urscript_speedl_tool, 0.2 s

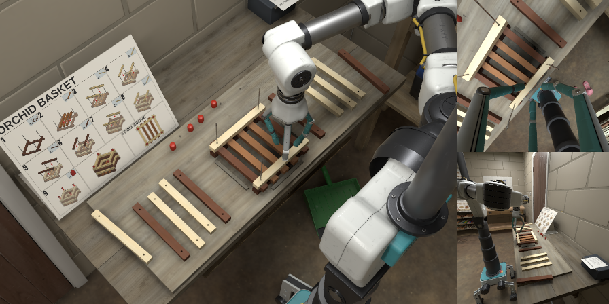R 132 1134 712, 3 100 -4, 80 -5 -60, 42, tips 0 -27 200, 23 14 200, -24 14 199. Base. Camera 1264, -1 85 52, 100 1 0

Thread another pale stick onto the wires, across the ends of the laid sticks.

speedl(in_tool([0.165, -0.016, -0.182, 0.03, 0.01, -1.07]), a=5)
rq_move(194)
set_thumb([0.000, 0.000, 0.000])
set_index([0.000, 0.000, 0.000])
set_middle([0.000, 0.000, 0.000])
set_base([0.000, 0.000, 0.00])
